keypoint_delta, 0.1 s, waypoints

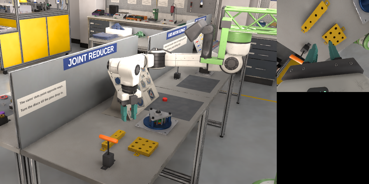R -18 558 1118, 1 100 0, 86 -1 51, 38. Base. Camera 1570, 2 36 93, 100 -4 0

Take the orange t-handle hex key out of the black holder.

R444489413508500485486502511 B500500500
